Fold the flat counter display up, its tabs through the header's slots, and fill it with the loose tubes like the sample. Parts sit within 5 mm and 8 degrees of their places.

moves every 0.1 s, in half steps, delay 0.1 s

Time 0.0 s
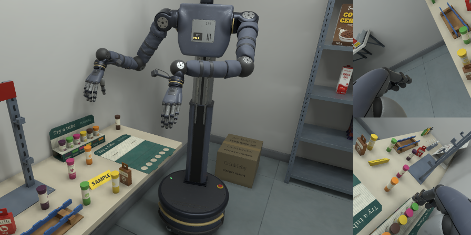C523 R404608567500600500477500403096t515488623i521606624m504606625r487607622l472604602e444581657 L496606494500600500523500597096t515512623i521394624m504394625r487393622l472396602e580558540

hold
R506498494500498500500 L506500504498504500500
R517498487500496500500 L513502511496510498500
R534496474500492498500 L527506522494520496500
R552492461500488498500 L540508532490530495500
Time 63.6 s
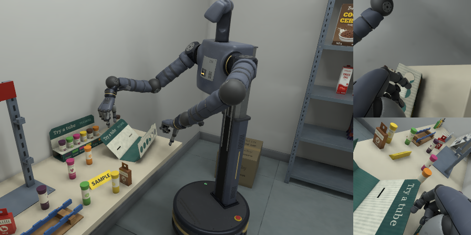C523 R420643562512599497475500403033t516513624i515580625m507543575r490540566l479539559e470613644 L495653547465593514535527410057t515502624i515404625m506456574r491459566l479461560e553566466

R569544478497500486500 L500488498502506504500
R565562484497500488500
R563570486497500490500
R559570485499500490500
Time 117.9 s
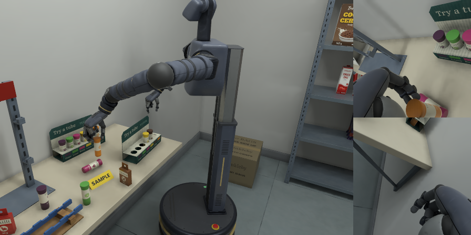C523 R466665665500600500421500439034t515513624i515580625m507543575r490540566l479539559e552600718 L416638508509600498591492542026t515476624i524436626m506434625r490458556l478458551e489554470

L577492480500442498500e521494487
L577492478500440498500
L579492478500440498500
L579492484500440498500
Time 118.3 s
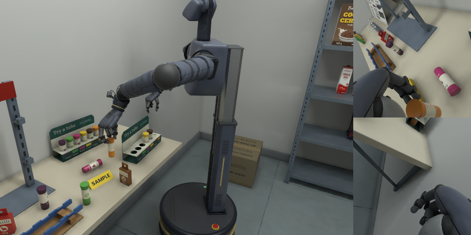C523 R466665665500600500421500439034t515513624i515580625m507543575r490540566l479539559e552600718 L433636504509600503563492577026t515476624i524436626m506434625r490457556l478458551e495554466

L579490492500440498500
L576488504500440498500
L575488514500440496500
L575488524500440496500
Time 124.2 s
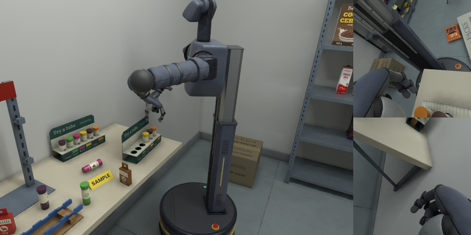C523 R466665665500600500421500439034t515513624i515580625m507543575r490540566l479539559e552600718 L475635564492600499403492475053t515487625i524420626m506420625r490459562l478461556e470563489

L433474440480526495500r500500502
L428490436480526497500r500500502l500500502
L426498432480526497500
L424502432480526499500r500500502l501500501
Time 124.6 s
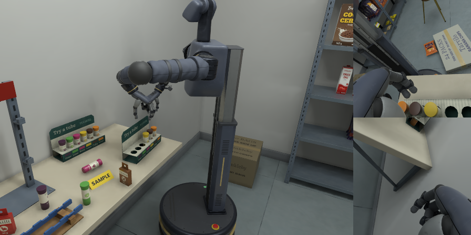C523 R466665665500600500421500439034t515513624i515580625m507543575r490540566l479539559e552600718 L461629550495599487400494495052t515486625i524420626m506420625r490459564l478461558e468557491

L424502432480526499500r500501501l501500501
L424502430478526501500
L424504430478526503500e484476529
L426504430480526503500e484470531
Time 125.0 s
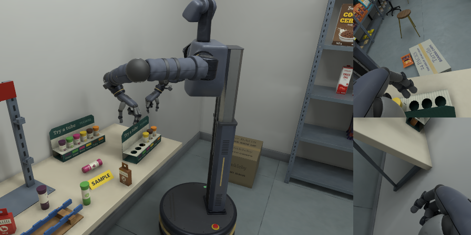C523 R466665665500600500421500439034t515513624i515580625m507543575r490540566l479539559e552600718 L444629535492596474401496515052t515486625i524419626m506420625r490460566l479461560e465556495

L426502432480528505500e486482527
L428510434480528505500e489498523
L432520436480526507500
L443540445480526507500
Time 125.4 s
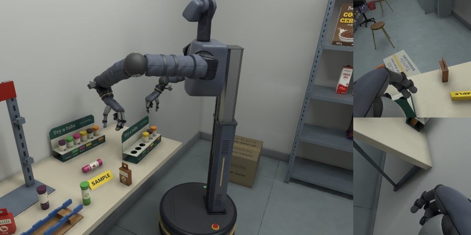C523 R466665665500600500421500439034t515513624i515580625m507543575r490540566l479539559e552600718 L428629519484591463406498535052t515486625i524419626m506420625r490460566l479461560e462552501

L454562455482528507500
L464582466481528509500
L472592472481526511500
L477590479485522509500
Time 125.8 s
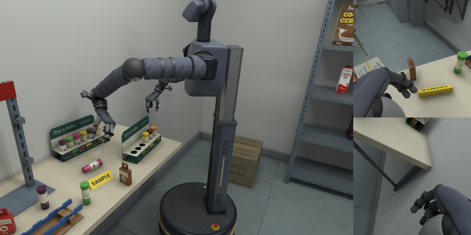C523 R466665665500600500421500439034t515513624i515580625m507543575r490540566l479539559e552600718 L416641509472585455415500552052t515486625i524419626m506420625r490460566l479461560e459559506

L483578483490518507500e499562516
L491554489494514506500e504548504
L496534494
hold
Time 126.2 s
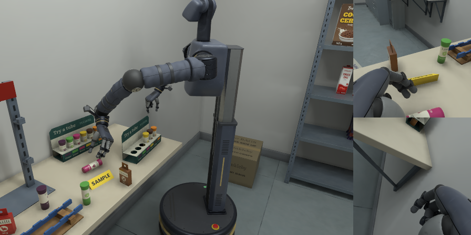C523 R466665665500600500421500439034t515513624i515580625m507543575r490540566l479539559e552600718 L412657505462579452422501563052t515486625i524419626m506420625r490460566l479461560e459571510

hold
L500502502
L500502500
L502502500498502500500
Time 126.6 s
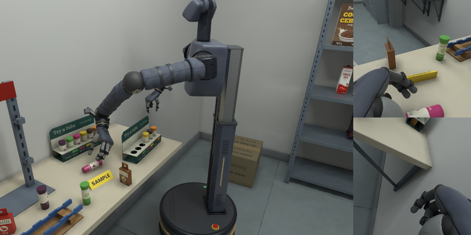C523 R466665665500600500421500439034t515513624i515580625m507543575r490540566l479539559e552600718 L412659505461579452423500564052t515486625i524419626m506420625r490460566l479461560e459572511

L502506500
L500516500e504518500
L500526500500500502500e508530496
L500532500500502502500e506532502
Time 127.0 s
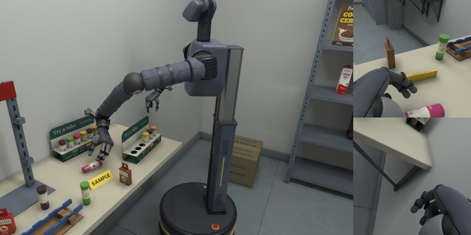C523 R466665665500600500421500439034t515513624i515580625m507543575r490540566l479539559e552600718 L412660505460578452423501564052t515486625i524419626m506420625r490460566l479461560e459574511

L500534500
L500532500
L502528502
L500518500
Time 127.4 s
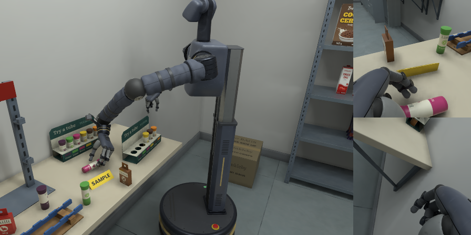C523 R466665665500600500421500439034t515513624i515580625m507543575r490540566l479539559e552600718 L412668505459578452424500565052t515486625i524419626m506420625r490460566l479461560e460581513

L500510498
hold
hold
hold
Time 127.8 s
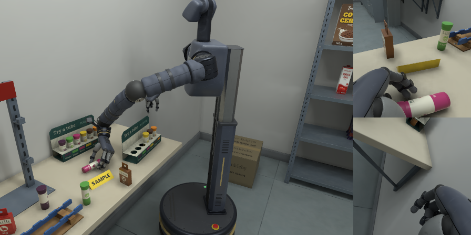C523 R466665665500600500421500439034t515513624i515580625m507543575r490540566l479539559e552600718 L412670505459578452424500565052t515486625i524419626m506420625r490460566l479461560e460583514

Lt500495499i500505499m500505500
hold
Lt500495500i500505500m500505500
Lt500496500i500504500m500505500
Li500504500m500505500
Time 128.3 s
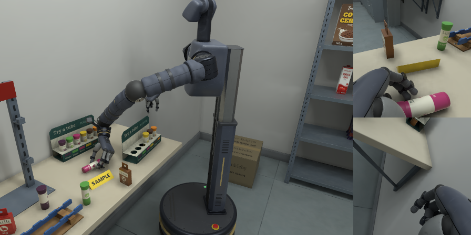C523 R466665665500600500421500439034t515513624i515580625m507543575r490540566l479539559e552600718 L412670505459578452424500565042t515482624i524424625m506425625r490460566l479461560e460583514

Lt500496500i500505500m500505500
Lt500496500i500504500m500505500
Li500504500m500505500
Lt500496500i500504500m500505500
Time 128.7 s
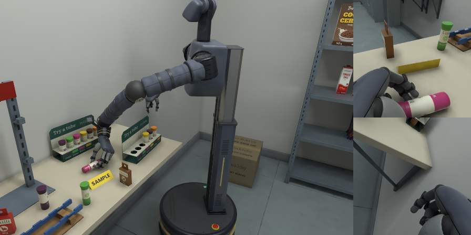C523 R466665665500600500421500439034t515513624i515580625m507543575r490540566l479539559e552600718 L412670505459578452424500565032t515477624i523430625m506431625r490460566l479461560e460583514

Lt500496500i500504500m500505500
Lt500496500i500504500m500505500
Lt500501500i500504500m500499500
Lt500496499i500501500m500502499
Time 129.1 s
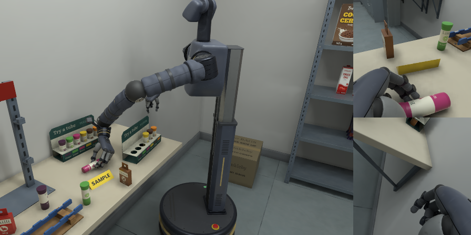C523 R466665665500600500421500439034t515513624i515580625m507543575r490540566l479539559e552600718 L412670505459578452424500565025t515475625i524434625m506436626r490460566l479461560e460583514

Lt501489498i500502499m500504498r500499498l500500498
Lt501484496i499504498m500507497r500500497
Lt501485496i499506498m500507497r500500497l501500497
Li499507498m500508497r500500497
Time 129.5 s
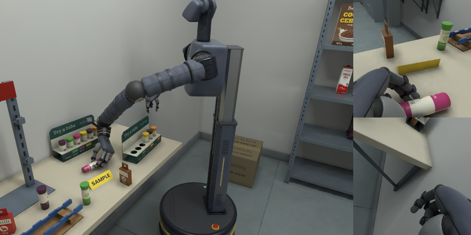C523 R466665665500600500421500439034t515513624i515580625m507543575r490540566l479539559e552600718 L412670505459578452424500565024t515474624i524434625m506436625r490460564l479461558e460583514

Lr500500497l501499498
Lr500500497l500500498
Lr500500497l500500498
L500494500
L500488500r500499497l500499498
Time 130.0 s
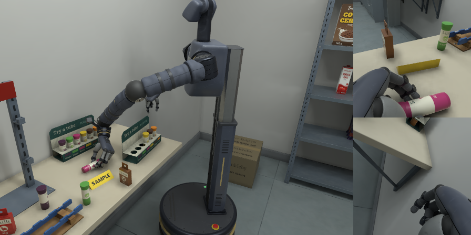C523 R466665665500600500421500439034t515513624i515580625m507543575r490540566l479539559e552600718 L412670505459578452424500565023t515473624i524435625m507436625r490460560l479460555e460583514

L500478500
L502468500
L500462500r499499499l500499498
L500462500
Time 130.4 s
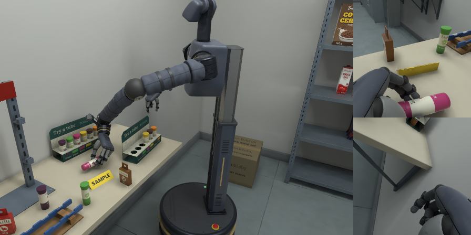C523 R466665665500600500421500439034t515513624i515580625m507543575r490540566l479539559e552600718 L412666505459578452424500565023t515473624i524435625m507436625r490459557l479459553e460579512

L500466500
L500474500r500499499
L500484500
hold
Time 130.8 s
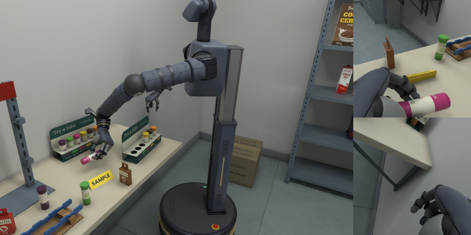C523 R466665665500600500421500439034t515513624i515580625m507543575r490540566l479539559e552600718 L412659505459578452424500565023t515473624i524435625m507436625r490458556l478459551e460574509

hold
hold
L500492500
L502484502502498498500
L504478506506490496500
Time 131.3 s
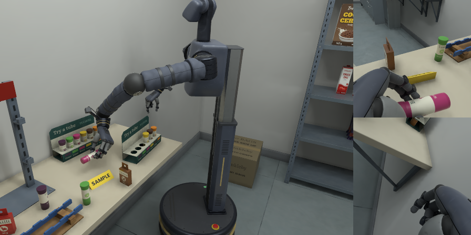C523 R466665665500600500421500439034t515513624i515580625m507543575r490540566l479539559e552600718 L412657505459578452424500565023t515473624i524435625m507436625r490458556l478458551e460573508

L505478510510482493500
L509482519519472487500
L513488525527464484500
L516492527531458484500
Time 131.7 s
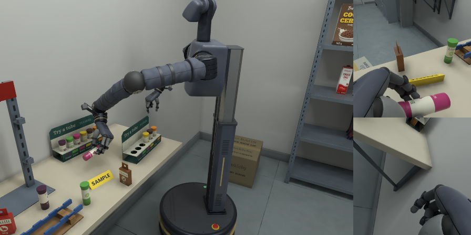C523 R466665665500600500421500439034t515513624i515580625m507543575r490540566l479539559e552600718 L414653508470584455416500554023t515473624i524435625m507436625r490458556l478458551e460571508

L518496527533456486500
L518496527535454488500
L518498527537454490500
L516498527538456494500
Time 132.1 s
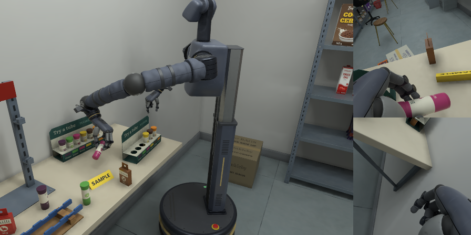C523 R466665665500600500421500439034t515513624i515580625m507543575r490540566l479539559e552600718 L418652514493596471403500523023t515473624i524435625m507436625r490458556l478458551e460574507

L514496527538456498500
L507498526538454502500
L497498526538454506500
L487498519538454508500
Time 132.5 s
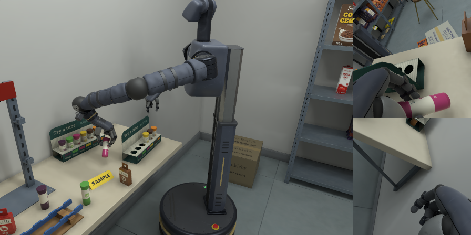C523 R466665665500600500421500439034t515513624i515580625m507543575r490540566l479539559e552600718 L421652522500600499401500489023t515473624i524435625m507436625r490458556l478458551e464576500

L479498513537454512500
L474500505535456516500
L470498496533456518500
L467500490533454520500
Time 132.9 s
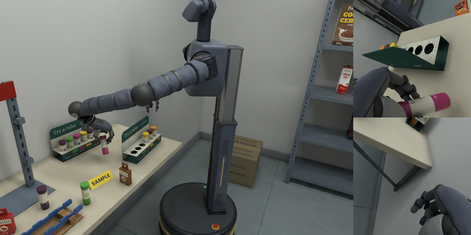C523 R466665665500600500421500439034t515513624i515580625m507543575r490540566l479539559e552600718 L417651526487596525411500455023t515473624i524435625m507436625r490458556l478458551e470580492

L467502488531454524500
L469502488526456528500
L471502488526456530500
L471506490522456529500
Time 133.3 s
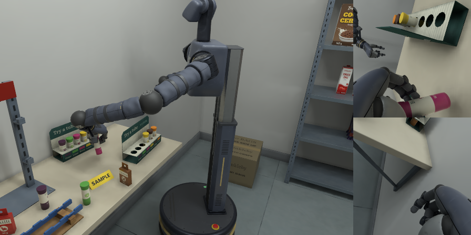C523 R466665665500600500421500439034t515513624i515580625m507543575r490540566l479539559e552600718 L408651524461584537431500427023t515473624i524435625m507436625r490458556l478458551e481584482

L472510492518460529500
L478514495515468525500
L486520497509478519500
L492522500503488510500
